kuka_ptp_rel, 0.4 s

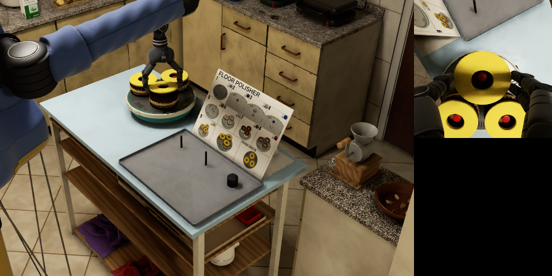R joints 99 20 -120 80 -73 14 18, 851 -154 175, -11 -10 -99, -64 76 -1, 117, tips 0 -72 177, 15 67 178, -15 67 178. Torso joints 894. Base. Camera -885 -1337 1393, 71 40 -58, 49 -87 1

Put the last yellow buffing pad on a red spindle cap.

PTP_REL {A1 -0.15, A2 0.05, A3 -0.04, A4 -0.08, A5 0.09, A6 -0.10, A7 -0.09}
GRIP(102.0)
